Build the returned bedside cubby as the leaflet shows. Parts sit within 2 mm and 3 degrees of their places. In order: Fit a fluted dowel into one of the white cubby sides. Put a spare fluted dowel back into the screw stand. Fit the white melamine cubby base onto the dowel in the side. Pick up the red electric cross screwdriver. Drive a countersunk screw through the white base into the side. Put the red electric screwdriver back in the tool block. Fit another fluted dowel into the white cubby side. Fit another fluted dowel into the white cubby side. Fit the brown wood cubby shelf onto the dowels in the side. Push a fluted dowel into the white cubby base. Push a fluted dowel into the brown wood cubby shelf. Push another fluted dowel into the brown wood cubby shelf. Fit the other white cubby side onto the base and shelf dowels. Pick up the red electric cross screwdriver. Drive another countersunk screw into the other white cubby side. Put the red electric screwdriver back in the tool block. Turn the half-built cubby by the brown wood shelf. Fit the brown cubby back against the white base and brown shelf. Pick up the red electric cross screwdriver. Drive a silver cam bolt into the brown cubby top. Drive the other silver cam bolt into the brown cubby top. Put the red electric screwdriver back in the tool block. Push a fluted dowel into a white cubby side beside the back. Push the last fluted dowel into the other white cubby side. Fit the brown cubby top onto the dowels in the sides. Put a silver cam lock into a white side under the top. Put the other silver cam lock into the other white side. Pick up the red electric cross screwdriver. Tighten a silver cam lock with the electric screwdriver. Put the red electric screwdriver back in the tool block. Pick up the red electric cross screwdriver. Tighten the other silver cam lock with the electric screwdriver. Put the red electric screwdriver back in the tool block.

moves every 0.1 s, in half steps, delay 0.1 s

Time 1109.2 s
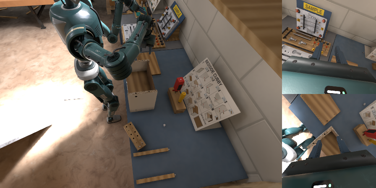C558 R510640421505598519596500471050e482588339 L509633532577557527534500406040e441670503

hold
hold
hold
hold
hold
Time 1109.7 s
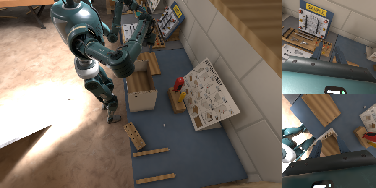C558 R510640422505598519596500472050e483589340 L509633533577557528534500406040e441670504

R500500494500498500534
R498502484500496500500
R492504462498492501500
R486508439496488500500
R484510416496482500500
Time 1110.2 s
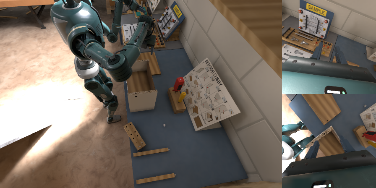C558 R508641411504598518598499479081e478593334 L509633533577557528534500406040e441670504

R482512402496478500500
R481512393494476500500
R481512392494476500500
R479514392493476499500
R480514390493476499500e425572478
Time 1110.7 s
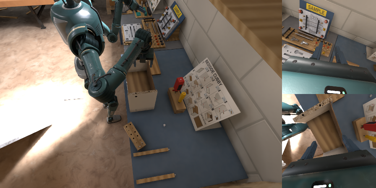C558 R504644385502599514600498499084e458612321 L509633533577557528534500406040e441670504

R481514392494476500500e430568487
R481514392494476500500e432552492
R482514389493476499500e428528492
R482512389491476499500e428506492
R482512389491476499500e433490494
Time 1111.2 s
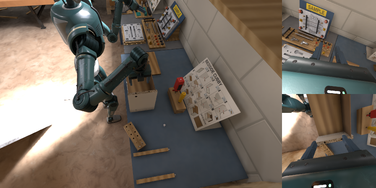C558 R498647353500600509597498523084e438624318 L509633533577557528534500406040e441670504

R482514389493476499500e434478496
R481522393494478500500e436470497
R483532403493480499500e442460500
R486552417493482499500e449456501
R489570429495486498500e465472503
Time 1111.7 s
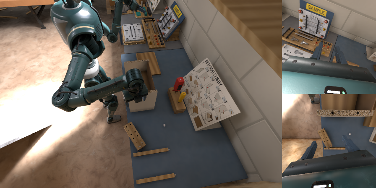C558 R494655329500600504591499540084e421616318 L509633533577557528534500406040e441670504

R490586442496488500500e474494504
R493596449496488500500
R492600452497490499500
R490600452497490499500
R491594456497490499500e506512500
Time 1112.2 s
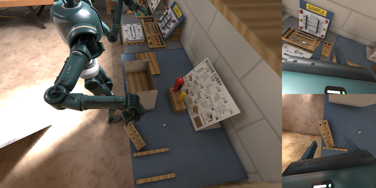C558 R492681315499600502587499550084e418615318 L509633533577557528534500406040e441670504

R495584459497492499500e513518499
R496566469497494499500
R496546478497494499500
R497524488
R500508496
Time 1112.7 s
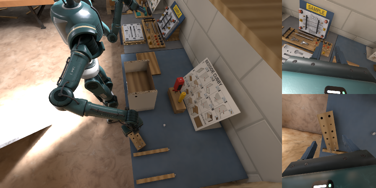C558 R491697307500600501584500555084e421618318 L509633533577557528534500406040e441670504

hold
R500500500
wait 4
R497500499
hold
hold
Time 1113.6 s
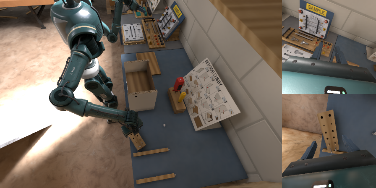C558 R491697307500600500584500555084e420618318 L509633533577557528534500406040e441670504

hold
R502506499
R503514497
R505530496498502501500
R507544495
R505552496
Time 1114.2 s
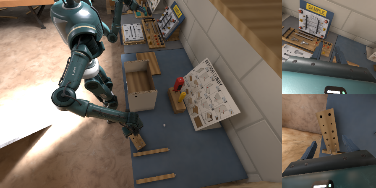C558 R492704306499600500584501554084e424618318 L509633533577557528534500406040e441670504

R503554497e522516500
R501550497
R502542499499500498466
R500528500
R500516500
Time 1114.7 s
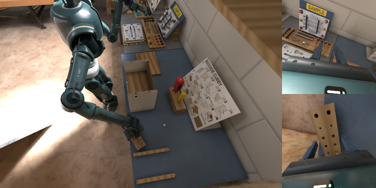C558 R492715306500600500584500554070e429621318 L509633533577557528534500406040e441670504

hold
hold
hold
hold
hold
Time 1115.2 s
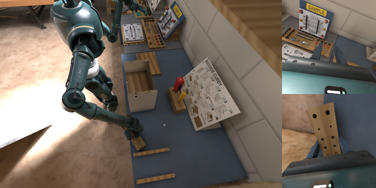C558 R492716305500600500584500554060e430621318 L509633533577557528534500406040e441670504

hold
hold
hold
hold
R500498500
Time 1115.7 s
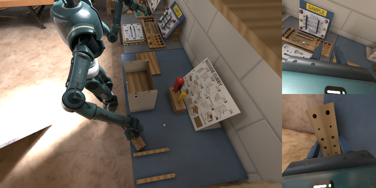C558 R492716305500600500584500554060e430621318 L509633533577557528534500406040e441670504

R500496500
R501486502500502500500
R501476504
R503474507500508500500
R506476515500514500500
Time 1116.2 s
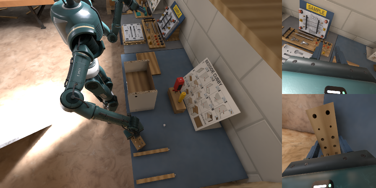C558 R492712306500600500586500551060e428620318 L509633533577557528534500406040e441670504

R510484526500522500500
R511492534500530500500
R515498537502534499500e504506500
R515500537502534499500
R513504532500528500500
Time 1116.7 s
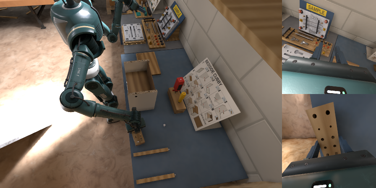C558 R496710315500600500596500526060e429620318 L509633533577557528534500406040e441670504

R510508524500522500500
R507514517500514500500
R503518507500506500500e519494499
R498518501500502500500e521486498
R498514501
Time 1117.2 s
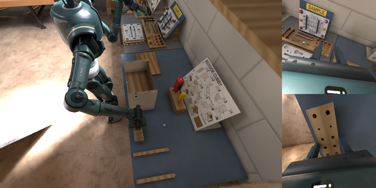C558 R497715319500600500599500515060e434619317 L509633533577557528534500406040e441670504

R498510501
R500506500500500500525e513490499
R500502500e513488499
R499496498e502488499
R499478498e493488499
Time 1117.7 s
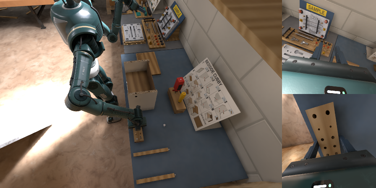C558 R497715319500600500599500515083e436616317 L509633533577557528534500406040e441670504

R500462500
R501444502
R500434500
R500440500
R500454500
